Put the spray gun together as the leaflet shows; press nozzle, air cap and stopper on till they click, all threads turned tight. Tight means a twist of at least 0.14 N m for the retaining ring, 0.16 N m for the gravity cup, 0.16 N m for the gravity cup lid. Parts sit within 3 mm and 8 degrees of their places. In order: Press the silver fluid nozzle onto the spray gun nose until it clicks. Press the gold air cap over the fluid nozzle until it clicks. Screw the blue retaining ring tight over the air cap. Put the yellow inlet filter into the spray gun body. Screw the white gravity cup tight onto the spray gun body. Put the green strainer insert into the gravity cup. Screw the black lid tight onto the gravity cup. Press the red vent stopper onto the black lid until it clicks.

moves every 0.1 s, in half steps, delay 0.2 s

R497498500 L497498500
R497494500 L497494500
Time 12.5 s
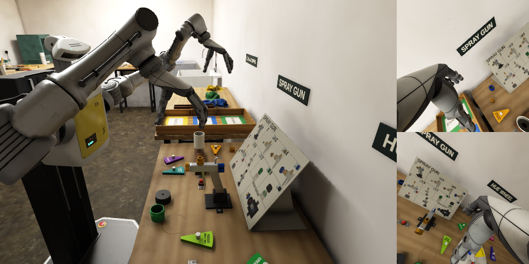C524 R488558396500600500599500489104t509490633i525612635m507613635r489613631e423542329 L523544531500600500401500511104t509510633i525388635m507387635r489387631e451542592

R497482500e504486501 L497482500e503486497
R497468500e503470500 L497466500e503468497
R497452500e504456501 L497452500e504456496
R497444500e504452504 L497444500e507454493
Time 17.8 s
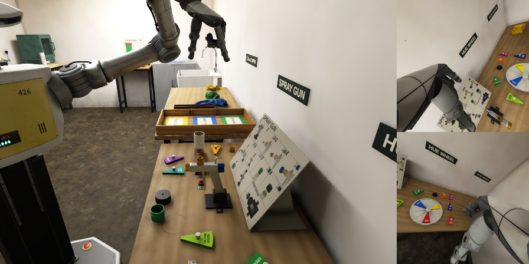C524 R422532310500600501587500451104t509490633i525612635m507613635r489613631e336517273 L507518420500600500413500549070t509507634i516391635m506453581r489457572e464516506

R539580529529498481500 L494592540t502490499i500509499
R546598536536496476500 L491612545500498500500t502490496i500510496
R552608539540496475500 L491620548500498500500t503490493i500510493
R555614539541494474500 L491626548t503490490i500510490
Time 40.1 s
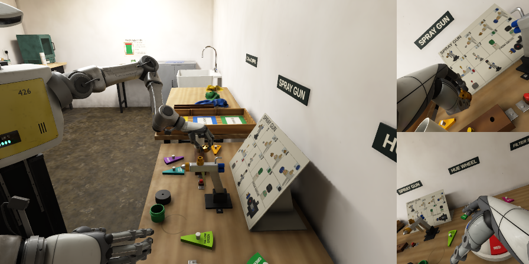C524 R459601338534553577594487468104t509490633i525612635m506613635r489613631e337591281 L503621472545589503412544516018t516466634i526432635m506432635r489453560e432546549

L411482383537548441500t500483495
L417484380539538437500t500483495
L421486379540530433500t500483495e519654434
L425488377538522427500t500483495e521650413
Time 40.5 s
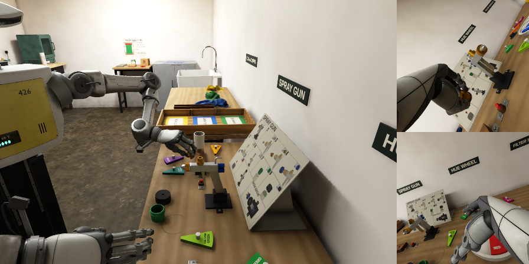C524 R459601338534554577594487468104t509490633i525612635m507613635r489613631e337591281 L485615446582557504452565560018t516466634i526432635m506432635r489453560e434571544

L434490380533516425500t500483495e521630401
L455494396526508432500t500483495e521600404
L480494419519504445500t500483495
L505496453509502466500t500483495
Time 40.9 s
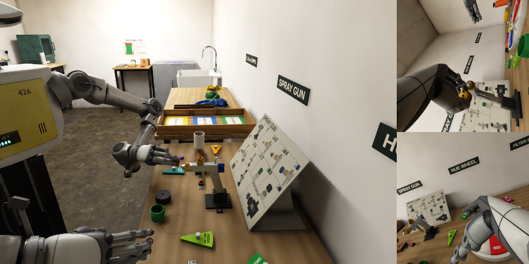C524 R459601338534553577594487468104t509490633i525612635m506613635r489613631e337591281 L475612425599515504487564576018t516466634i526432635m506432635r489453560e438598526

L521498482t500483495
L518498499t500485495i499507498m500508497
L507498501t499489497i499505499m500506498
Lt499489497
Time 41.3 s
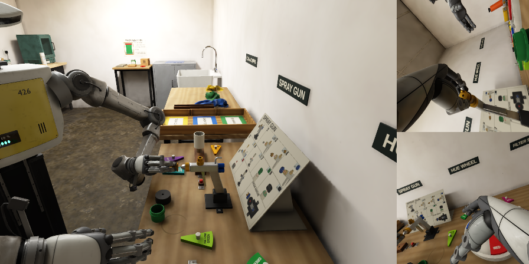C524 R459601338534553577594487468104t509490633i525612635m507613635r489613631e337591281 L478611419600500503497562579018t516466634i526432635m506432635r489453560e441601520

Lt499488497
Lt499488496
Lt499488496
Lt499488496
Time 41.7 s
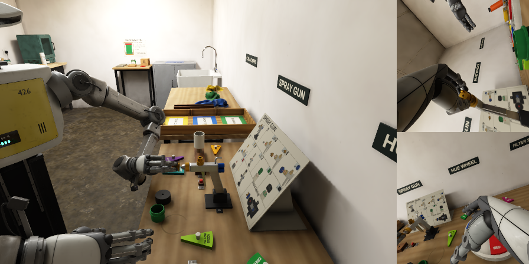C524 R459601338534553577594487468104t509490633i525612635m506613635r489613631e337591281 L478611419600501503497562579019t516466634i526432635m506432635r489453560e441601520

Lt499488497
Lt499488497
Lt499488497
Lt499488496
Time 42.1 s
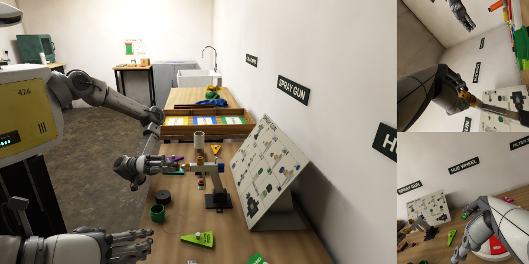C524 R459601338534553577594487468104t509490633i525612635m507613635r489613631e337591281 L478611419600501503497562579019t516466634i526432635m506431635r489453560e441601520

Lt499488496
L500498500504500499500t499488496
L506498500511500494500t499488497
L508500500514500495500t499489497
